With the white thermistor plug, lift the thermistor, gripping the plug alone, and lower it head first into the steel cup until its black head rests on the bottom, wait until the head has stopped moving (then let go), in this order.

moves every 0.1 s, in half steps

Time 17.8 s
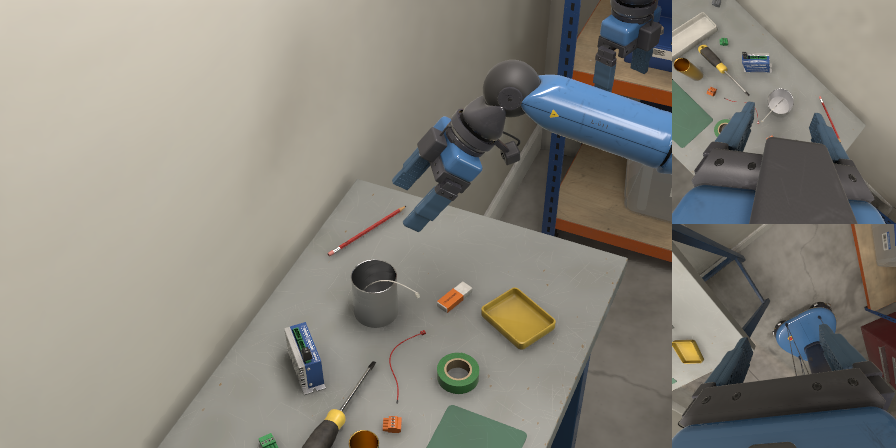C544 R595747580499600500571501570094e672713579 L505743508438578491486500599080e618710494

hold
hold
hold
hold
hold
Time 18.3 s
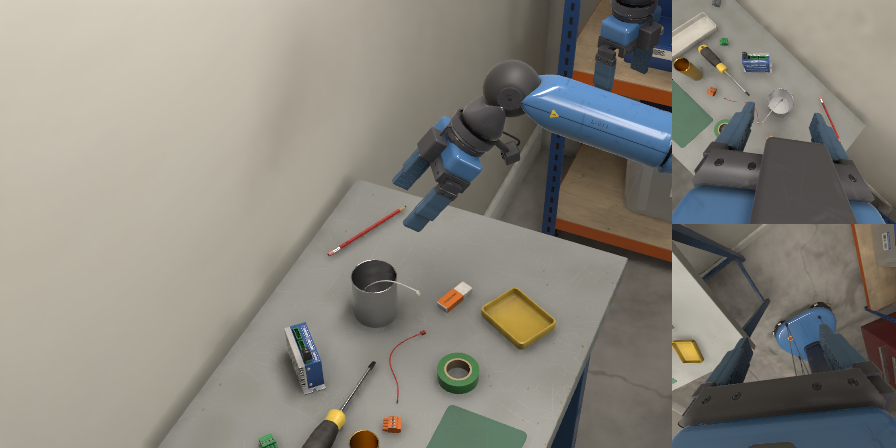C544 R595747580499600500571501570094e672713579 L505743508438578491486500599080e618710494

hold
hold
hold
hold
hold
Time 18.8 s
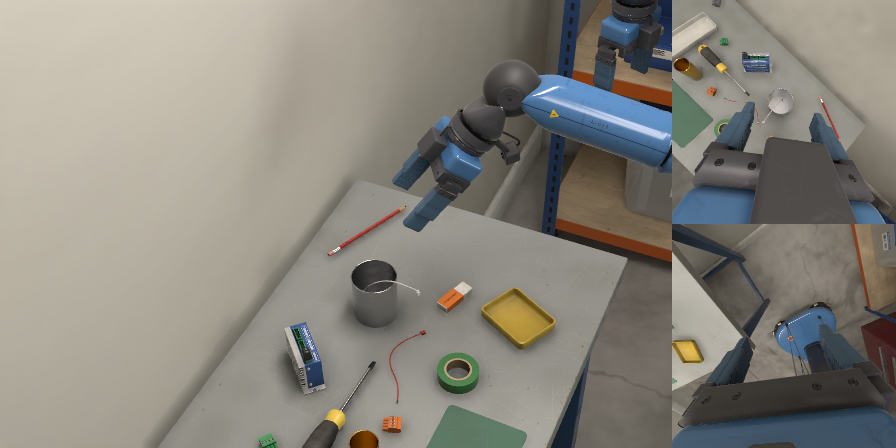C544 R595747580499600500571501570094e672713579 L505743508438578491486500599080e618710494

hold
hold
hold
hold
hold
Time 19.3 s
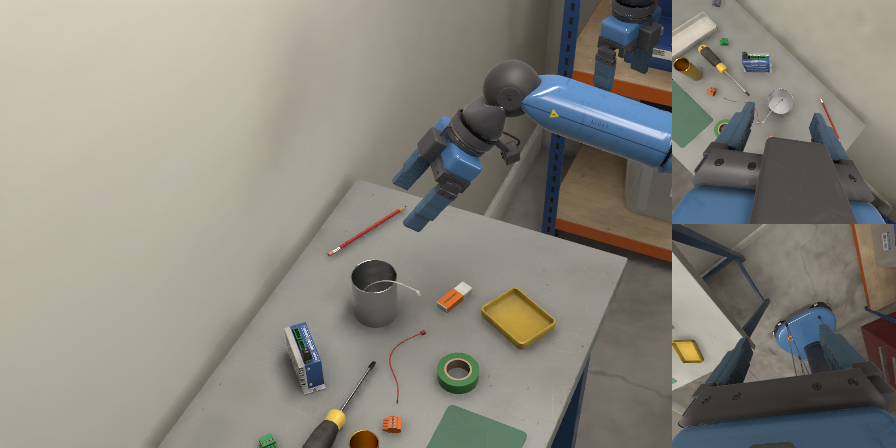C544 R595747580499600500571501570094e672713579 L505743508438578491486500599080e618710494

hold
hold
hold
hold
hold
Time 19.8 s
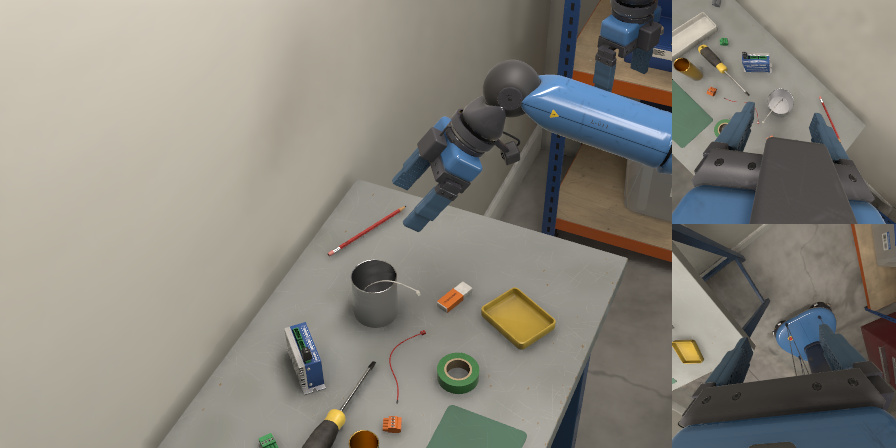C544 R595747580499600500571501570094e672713579 L505743508438578491486500599080e618710494

hold
hold
hold
hold
hold
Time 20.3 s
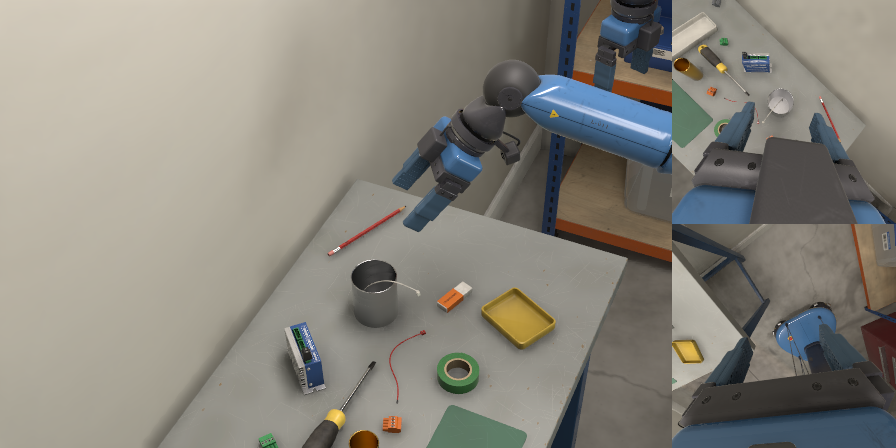C544 R595747580499600500571501570094e672713579 L505743508438578491486500599080e618710494

hold
hold
hold
hold
hold
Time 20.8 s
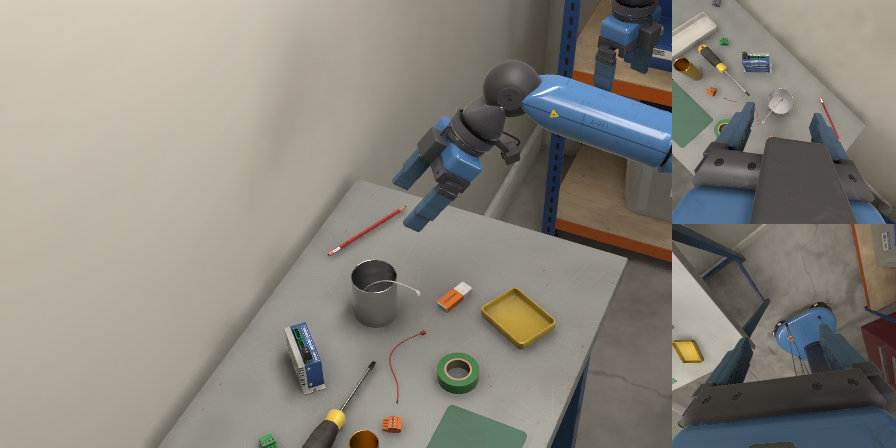C544 R595747580499600500571501570094e672713579 L505743508438578491486500599080e618710494

hold
hold
hold
hold
hold
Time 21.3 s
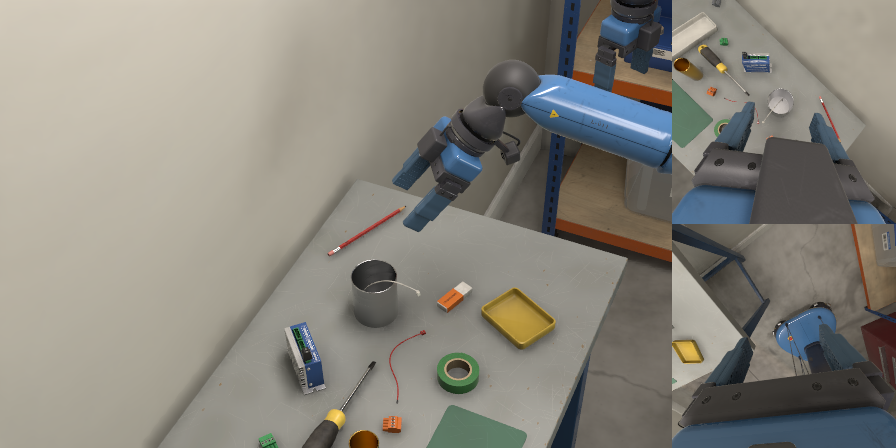C544 R595747580499600500571501570094e672713579 L505743508438578491486500599080e618710494

done
